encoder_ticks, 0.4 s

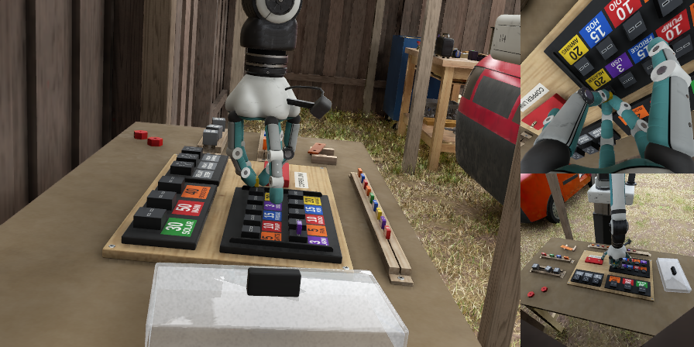R joints -17 48 100 1 32 19, 574 160 912, -1 0 -100, 100 -4 -1, 2, tips 0 -8 146, 90 -29 145, 6 8 146, -6 7 146, -90 -29 145. Torso joints 814. Base. Camera 592 1028 1153, -3 -96 -26, -100 0 8
1854,2597,3182,2056,2414,2259,2,0,-8,146,90,-29,145,6,8,146,-6,7,146,-90,-29,145,814,0,0,2048

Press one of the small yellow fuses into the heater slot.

1846,2588,3218,2022,2354,2296,6,0,13,131,89,-29,145,-6,-9,133,5,-8,134,-90,-29,144,813,0,0,2048
